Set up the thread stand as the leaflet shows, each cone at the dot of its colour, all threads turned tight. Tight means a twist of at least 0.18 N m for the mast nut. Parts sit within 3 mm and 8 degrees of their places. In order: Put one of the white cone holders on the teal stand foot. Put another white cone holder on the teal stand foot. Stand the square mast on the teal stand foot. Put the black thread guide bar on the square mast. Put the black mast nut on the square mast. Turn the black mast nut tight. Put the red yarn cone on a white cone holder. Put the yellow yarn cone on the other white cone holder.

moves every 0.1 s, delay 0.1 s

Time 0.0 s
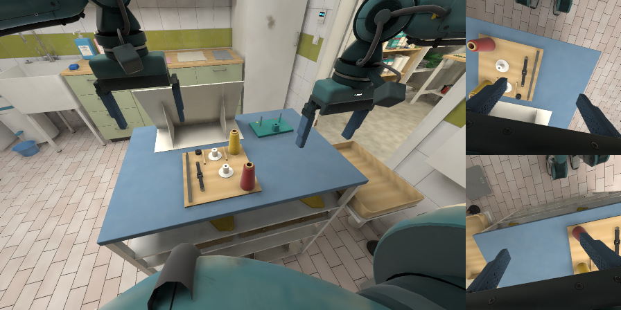C542 R552559328500600500403500476110e612498284 L456549332500600500403500475110e403506281 E486543

hold
B500499502
B499495509
B498490518
B497485528
B496480536
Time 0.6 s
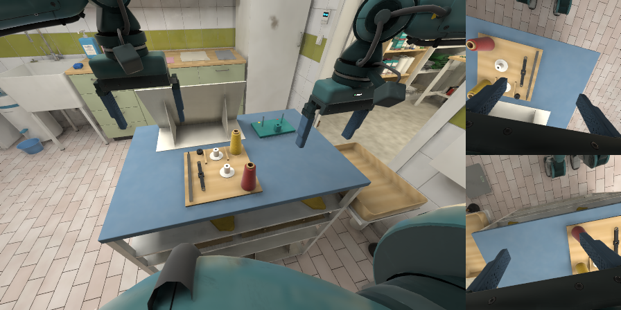C542 R552559328500600500403500476110e612498284 L456549332500600500403500475110e403506281 E486543

B495476544
B495472551
B494469557
B494465563
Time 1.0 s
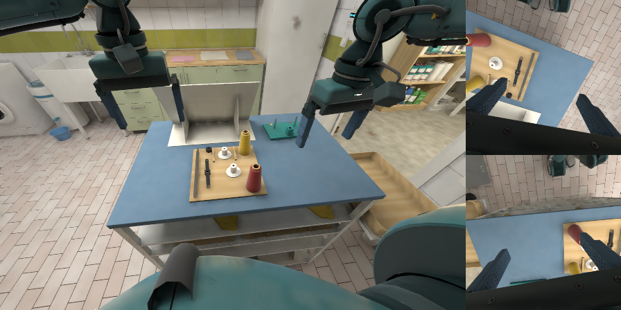C542 R552559328500600500403500476110e612498284 L456549332500600500403500475110e403506281 E486543

B494464566
B494463569
B494461572
B494460572
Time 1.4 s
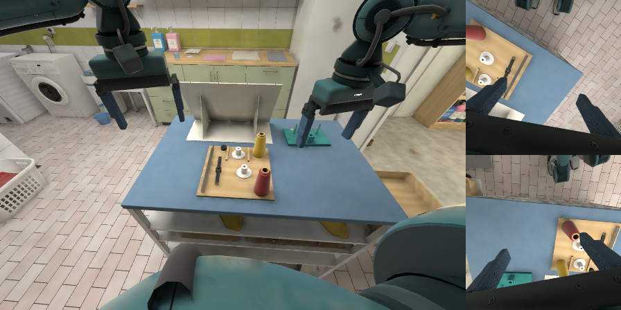C542 R552559328500600500403500475110e612498284 L456549332500600500403500475110e403506281 E486543

B493461571
B493463569
B494465565
B495467561
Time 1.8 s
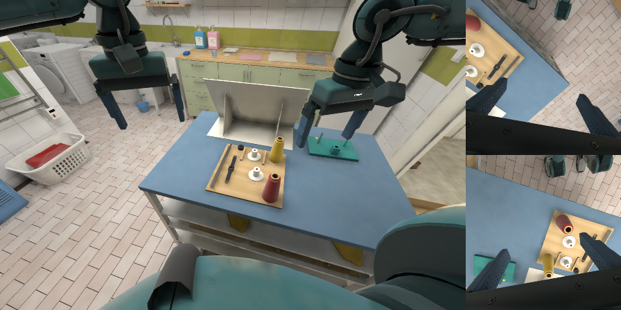C542 R551559328500600500403500475110e612498286 L456549332500600500403500475110e403506279 E486543

B495469556
B495473549
B496478541
B496482533
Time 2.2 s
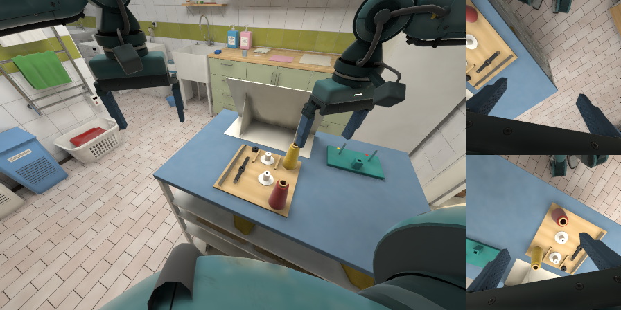C542 R552559328500600500403500476110e612498285 L456549332500600500403500475110e403506279 E486543

B497487524
B498491516
hold
hold
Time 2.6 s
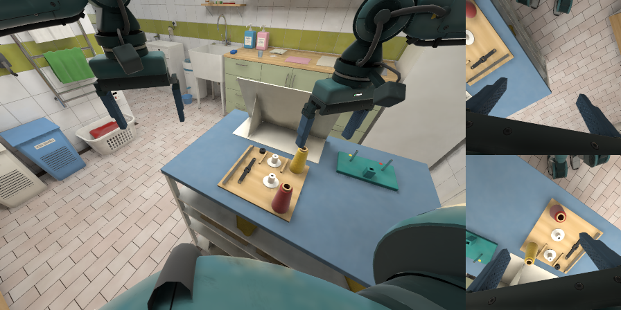C542 R552559328500600500403500475110e612498284 L456549332500600500403500475110e403506281 E486543

hold
hold
hold
E498500
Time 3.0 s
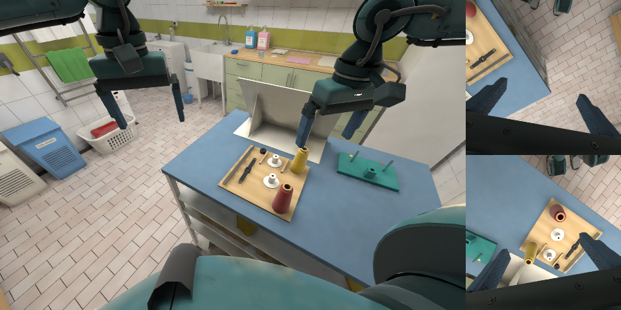C542 R552559328500600500403500476110e612498284 L456549332500600500403500475110e403506281 E486543

E481499
E451498
E419497
E401496
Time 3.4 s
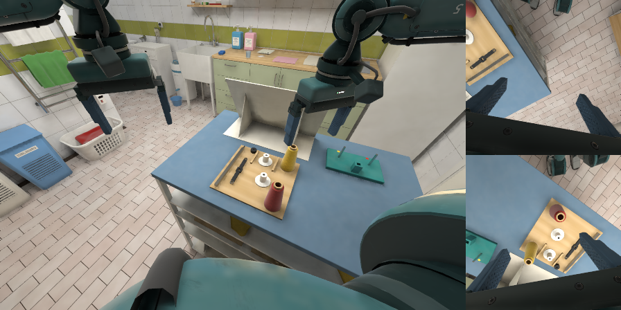C542 R541559333500600500406500466110e606498295 L446549327500600500406500465110e398506271 E480543

E403496
E428497
hold
hold
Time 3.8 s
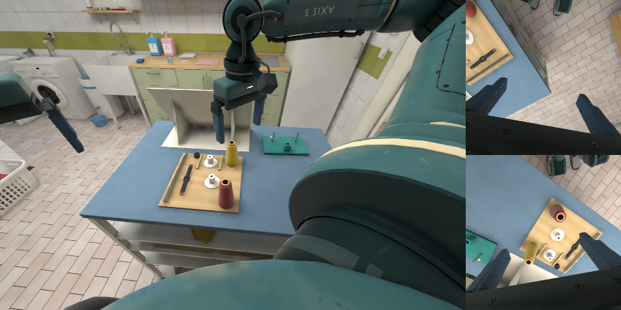C541 R502559341500600500425500434110e576498329 L415550300500600500425500433110e391507231 E458542

hold
hold
hold
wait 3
R500499502500502501500
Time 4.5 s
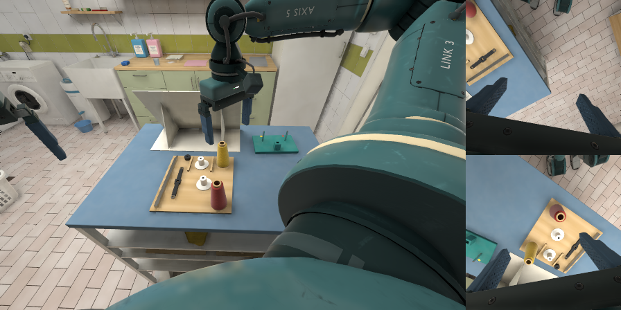C541 R498559341500600500428500431110e572498332 L412550297500600500428500431110e391507227 E456542

R501497506500504502500
R503495510500507503500
R504494515500510504500e509502496
R505493518500513505500e510503495
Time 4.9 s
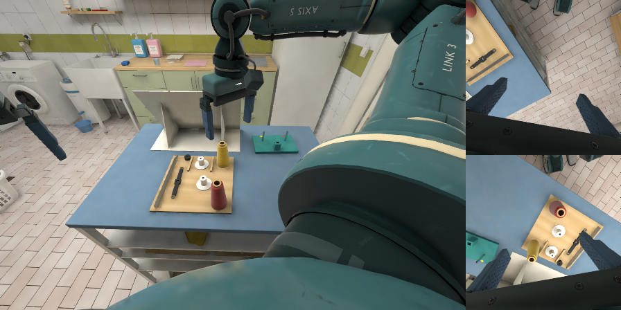C541 R498558344497600500423498436110e574499332 L412550297500600500428500431110e391507227 E456542

R506491522500516506500e513505495
R508489525499519508500e515509495
R511489528499521509500e517511494
R514489531498522510500e517513494
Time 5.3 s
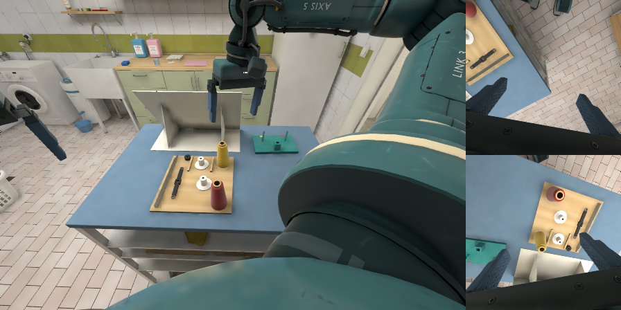C541 R501554353487599501410488457110e579502330 L412550297500600500428500431110e391507227 E456542

R516490533497524510500e517515495
R518491534496526511500e517517495
R520493536495527512500e517521496
R522495537493528513500e516523497
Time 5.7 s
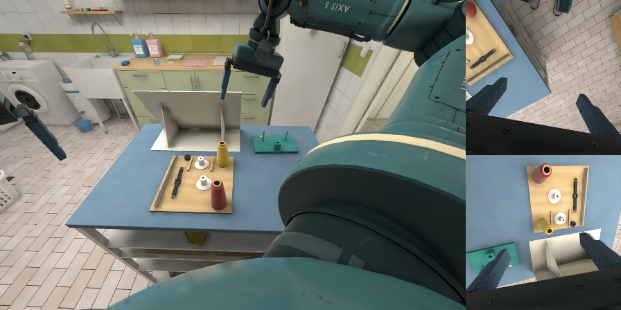C541 R508550367472596503404473492110e586508327 L412550297500600500428500431110e391507227 E456542

R523499537492528514500e514525498
R523503537490529514500e511527500
R521507536489528513500e508527501
R519511535487527513500e505529503
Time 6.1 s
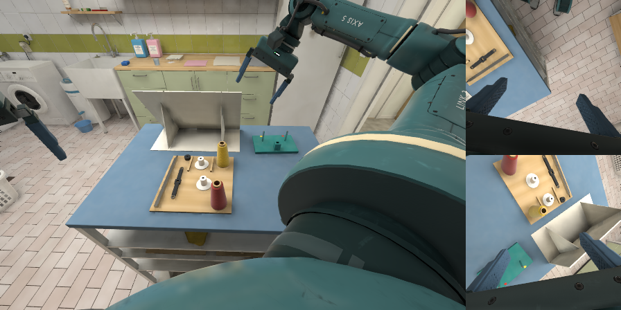C541 R518550383455589506417456535110e592519327 L412550297500600500428500431110e391507227 E456542

R516514534486526513500e500530508
R512517534485525513500e497529509
R507520532484524512500e494526511
R501522530484523510500e489525513
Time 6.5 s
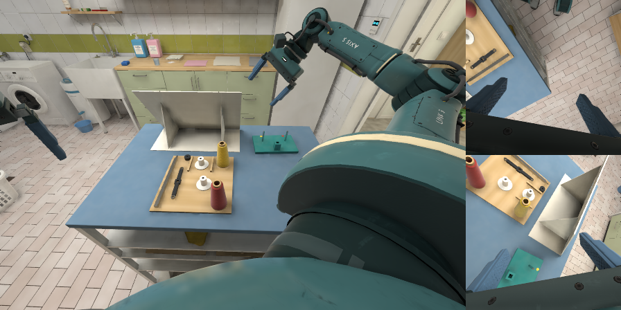C541 R524556397442581507446455571110e593531329 L412550297500600500428500431110e391506227 E456542

R495521528484521509500e485523515
R490520528483520508500e481522517
R486518527484518507500e479514517
R482513525485517505500e477507517
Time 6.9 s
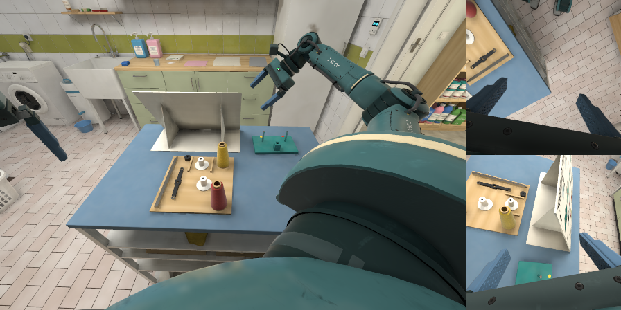C541 R521566408434575507476470592110e586542336 L412550297500600500428500431110e391507227 E456542

R481509523486516504500e476502517
R480505522487515503500e475498516
R479501522489514501500e473495515
R480496521491514500500e475491514
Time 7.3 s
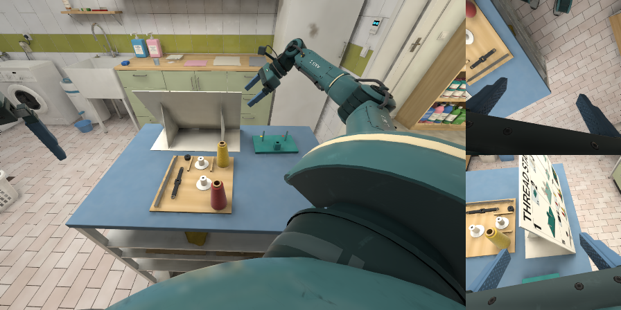C541 R514569417432573507496487599110e576543343 L412550297500600500428500431110e391507227 E456542

R481491520492514499500e475489512
R484486519493514499500e476486510 Le500501501
R486482518495513499500e477483508
R490479518497513499500e480482507
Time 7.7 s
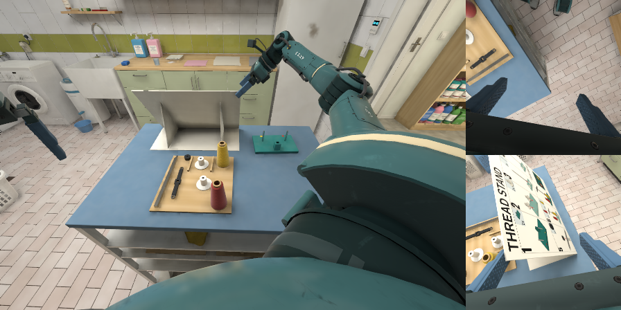C541 R505565426435575512519500598110e565538348 L412550297500600500428500431110e391507227 E456542

R492475517498513498500e481481504
R495474515498512498500e482479502
R498473513499511499500e485479501
R500473512500511499500e488481500
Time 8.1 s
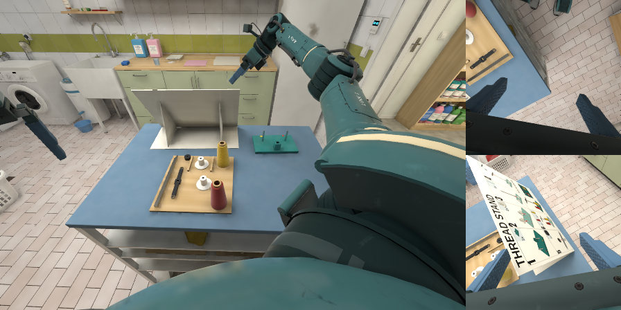C541 R503555432439577520534502594110e556530350 L412549297500600500428500431110e391507227 E456542

R502474511501510499500e490483499
R502475509501509500500e491484499
R503478507501508500500e494486498
R503482506501506500500
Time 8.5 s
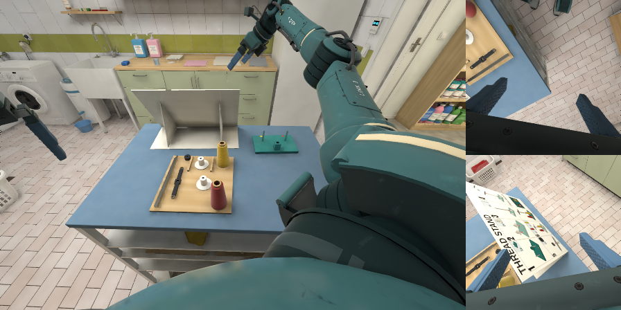C541 R503543437444577530549501587110e551522350 L412550297500600500428500431110e391507227 E456542

R502486504501505500500
R501490503
R502495502500502500500
R501498501
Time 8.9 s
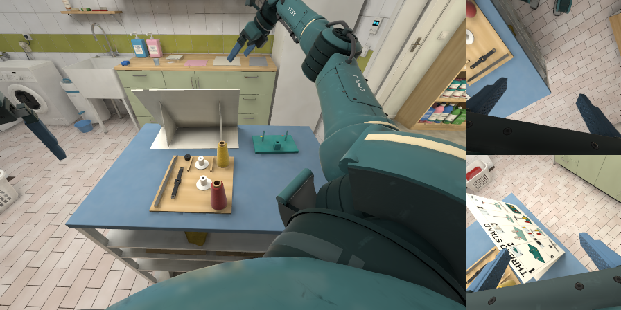C541 R504538439446576534554500584110e549519350 L412549297500600500428500431110e391507227 E456542

hold
hold
R500506500
R500512499501500499500
R500515499
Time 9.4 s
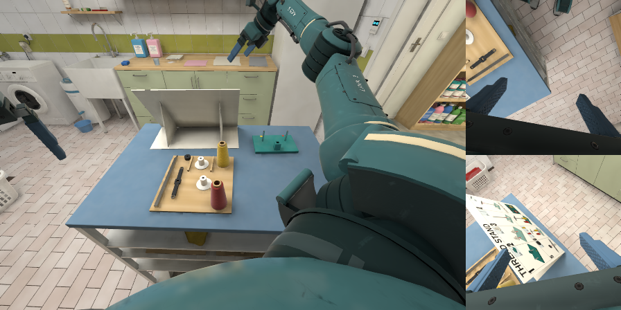C541 R504538439446577535554500584110e549519350 L412549297500600500428500431110e391507227 E456542

R501513499
R500507500
hold
hold
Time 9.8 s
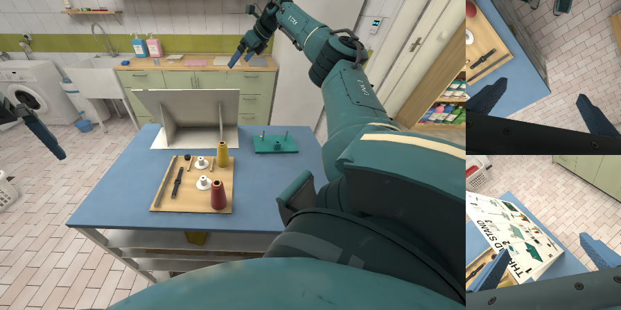C541 R504543439447577535554499584110e554522349 L412549297500600500428500431110e391507227 E456542

hold
R498496493499498499460
R494493485499496498460
R489492471498492497460
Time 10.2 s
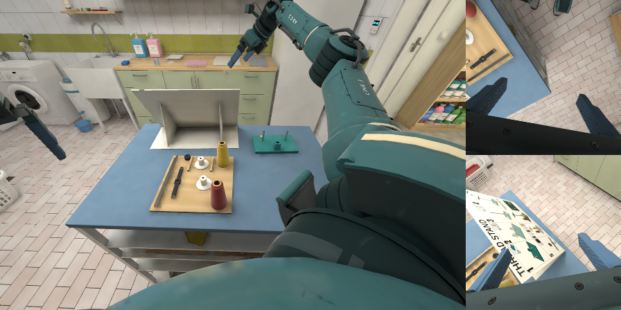C541 R504542437446577534553499585101e554522349 L412549297500600500428500431110e391507227 E456542

R486497460497489495460
R482508451497485493460
R480520446496481491465
R481530447496478490500e514507496
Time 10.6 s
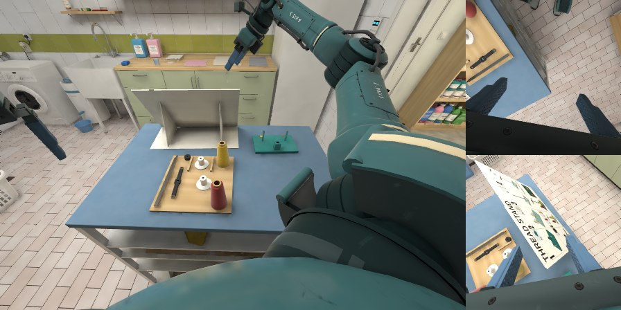C541 R497543420448583522537499593065e562522347 L412549297500600500428500431110e391507227 E456542

R482537449497476489500e509507498
R484541452498475488500e503506500
R485544453498475487500
R486544455499474487500
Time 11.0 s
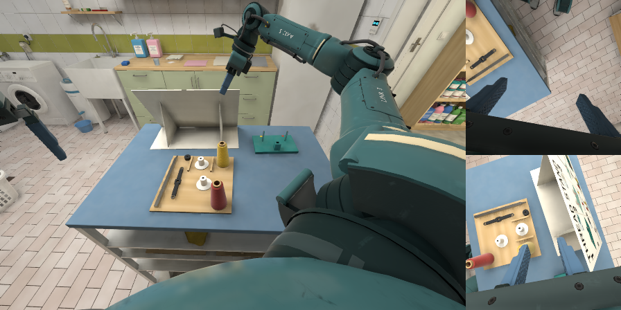C541 R490558399458591503504499600044e566525346 L412550297500600500428500431110e391507227 E456542

R486544456501474487500
R487543457502474488500
R487544457503475488500
R486543459504476489500
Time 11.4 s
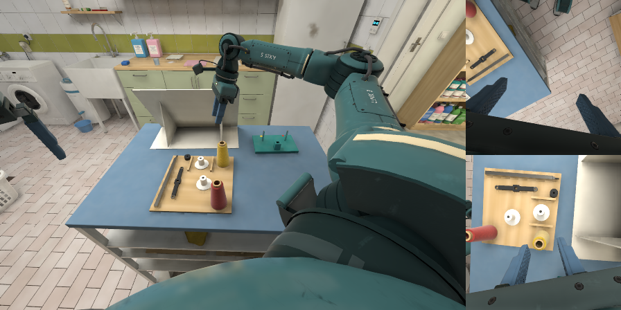C541 R485574383475596493471499596044e564528348 L412549297500600500428500431110e391507227 E456542

R486543460505477490500
R486543459505478491500e480502506
R487541461505480492500
R487537465505483494500
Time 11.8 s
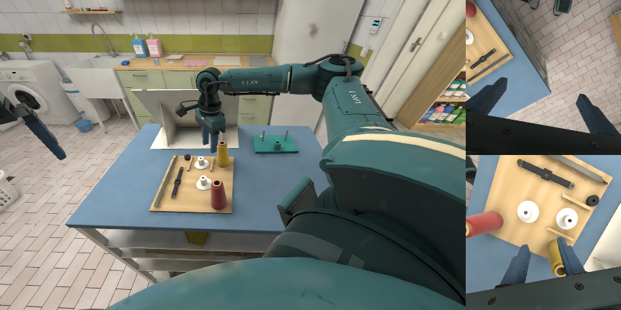C541 R480592365492599494441500581044e557530350 L412549297500600500428500431110e391507227 E456542

R489532471504487495500
R492523478503492497500
R495515486502495499500
R497507493
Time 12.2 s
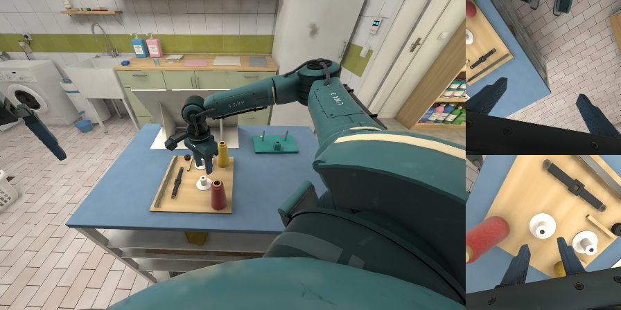C541 R475607352500600499426501567044e549532352 L412550297500600500428500431110e391507227 E456542

hold
R500500500
R500500500
R500501500
R498508500500500499500
R497518500
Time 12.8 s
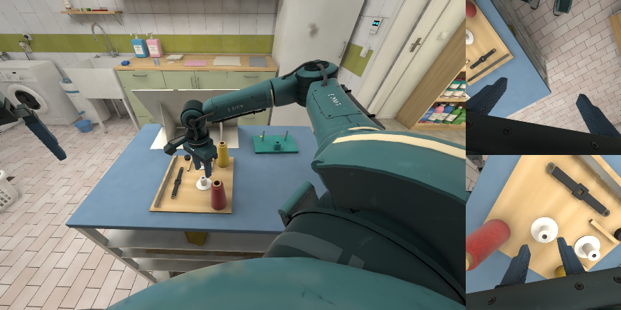C541 R474608351500600500425500566044e547533352 L412550297500600500428500431110e391507227 E456542

R497527501
R499531501501500500500
R500526500
R500518500
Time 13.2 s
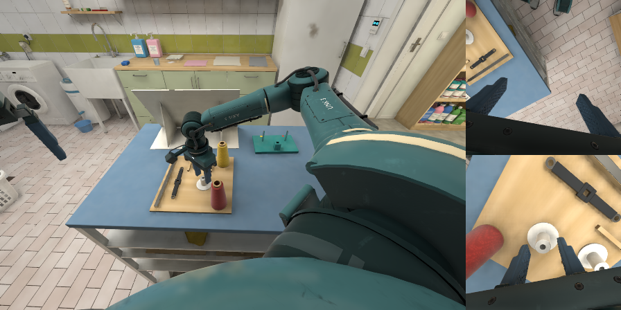C541 R473618351501600500425501566044e544537353 L412550297500600500428500431110e391507227 E456542

R499509500
hold
R500500500
hold
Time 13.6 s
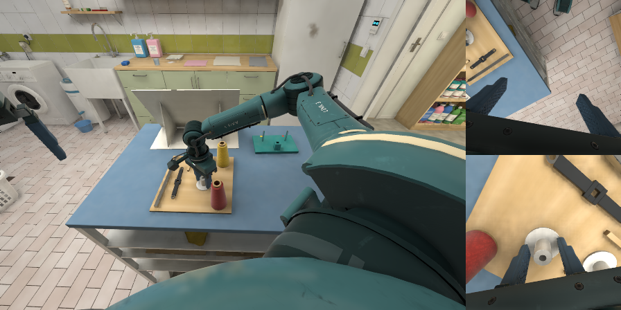C541 R473623351501600501424500566044e543539353 L412550297500600500428500431110e391507227 E456542

R500500500500500500460
R500500500500500500460
R500500500500500500461
hold
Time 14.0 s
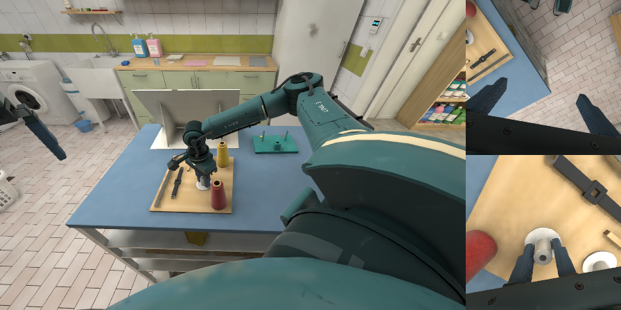C541 R473623351501600501424500566025e543539353 L412550297500600500428500431110e391507227 E456542

hold
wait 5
R500498500
R501491500e501493500 Le500500500
R503484501
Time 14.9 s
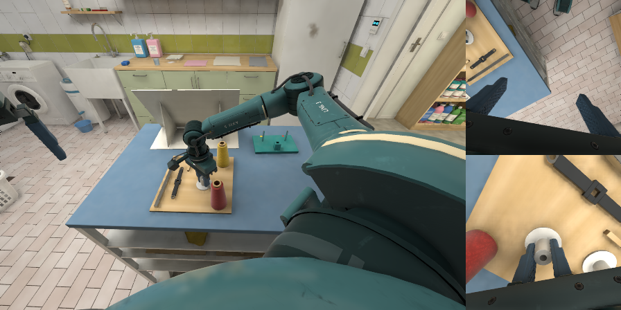C541 R473623351501600501424500566022e543539353 L412550297500600500428500431110e391507227 E456542

R511481505500502500500
R521482509499505500500
R534485516499511500500
R545489521500515500500
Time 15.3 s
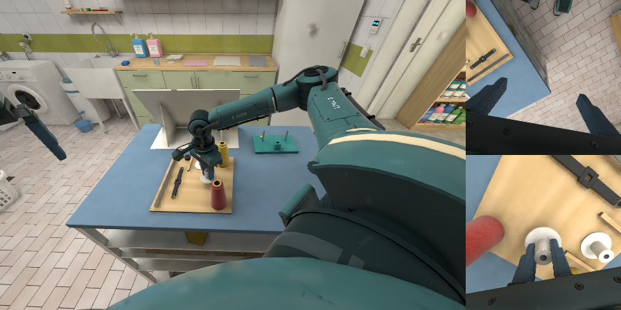C541 R479615354500600500428500569022e549536352 L412550297500600500428500431110e391507227 E456542

R551492526500519500500
R553492529500522500500
R551492532500524499500
R550492536500525499500
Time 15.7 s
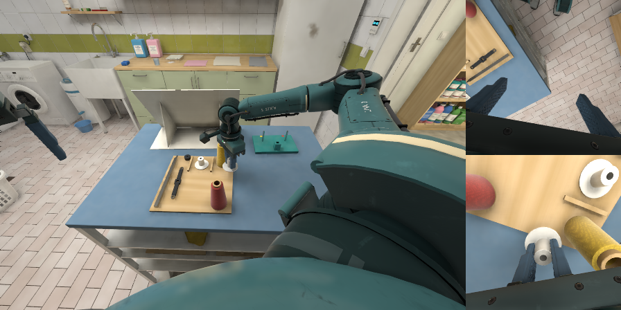C541 R501611365500600500451500587022e569536346 L412550297500600500428500431110e391507227 E456542

R547492539500526500500
R546491542500527500500
R543491544500526500500
R540492546500525500500
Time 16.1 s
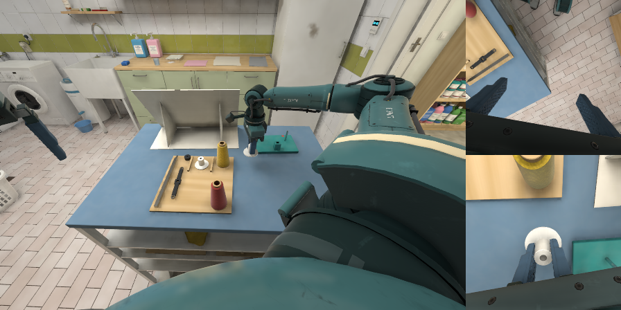C541 R520607382500600499487501599022e581538340 L412550297500600500428500431110e391507227 E456542

R538492550501524500500e495496502
R535492550501522499500e487494507
R529492546501518499500
R523493541501514500500
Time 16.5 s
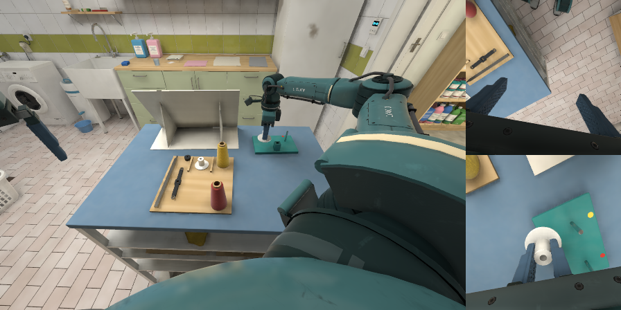C541 R536604402501600500520500598022e580537341 L412550297500600500428500431110e391507227 E456542

R516495531500509500500
R510497520500505500500
R504499510
hold
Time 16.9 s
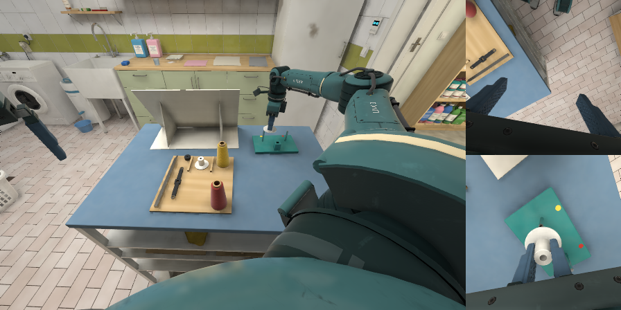C541 R542602413500600499532501595022e572536345 L412550297500600500428500431110e391507227 E456542

hold
hold
R493502502501500499500
R487504504
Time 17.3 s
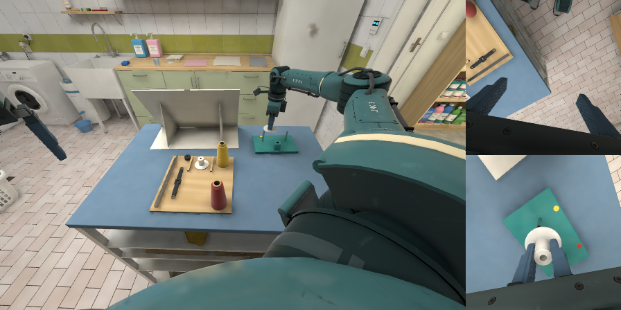C541 R542602413500600500532500595022e572536345 L412550297500600500428500431110e391507227 E456542

R484506504500500498500
R487507503
R492507502
R498506501
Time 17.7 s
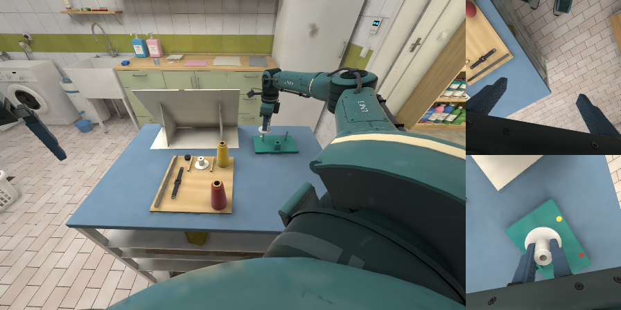C541 R537605415502600500532499595022e567536347 L412550297500600500428500431110e391507227 E456542

R500506500
R500507500
R500505500
hold
